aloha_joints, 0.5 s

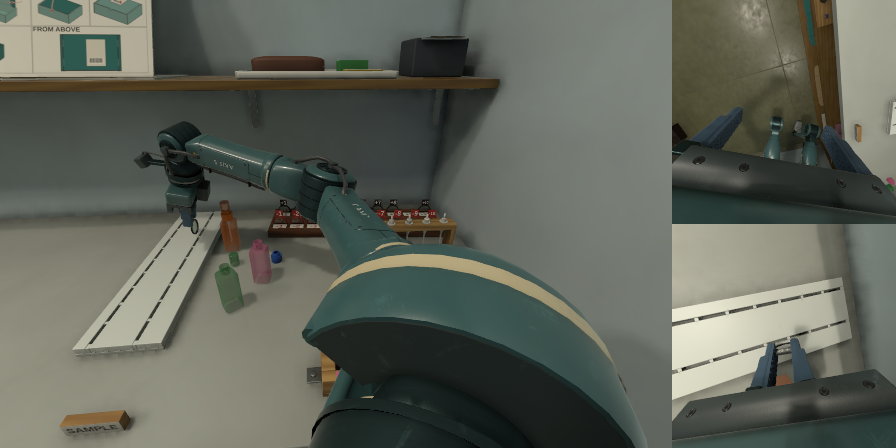R joints 87 54 -74 59 -109 80 -26, 620 -500 88, 37 -15 -92, 43 -84 31, 19. L joints 129 25 -114 69 124 -98 39, 520 169 247, 0 0 -100, 0 -100 0, 110. Torso joints 253. Base. Head -67 29. Camera 65 -83 407, 34 -80 -49, -92 -39 0
[2.250, 0.434, -1.985, 1.204, 2.168, -1.708, 0.683, 1.00, 1.523, 0.945, -1.289, 1.031, -1.900, 1.391, -0.451, 0.18, 0.253, 0.000, 0.000, 0.000, -1.166, 0.509]

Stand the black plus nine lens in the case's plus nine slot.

[2.249, 0.434, -1.985, 1.204, 2.168, -1.708, 0.683, 1.00, 1.559, 1.007, -1.267, 0.844, -1.923, 1.406, -0.415, 0.14, 0.253, 0.000, 0.000, 0.000, -1.166, 0.509]
